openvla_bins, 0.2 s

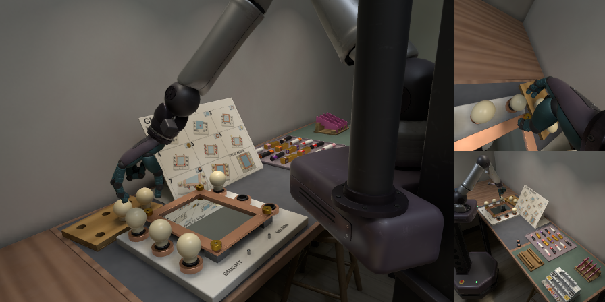R -195 98 736, 6 95 30, -99 9 -9, 57, tips 15 11 124, 24 83 126, 6 83 125, -10 40 66, -21 39 59. Base. Camera 436, -6 -95 -31

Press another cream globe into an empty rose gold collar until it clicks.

104 124 155 129 138 131 152 128 128 128 128 128 128 128 128 128 128 128 128 128 128 128 128 128 128
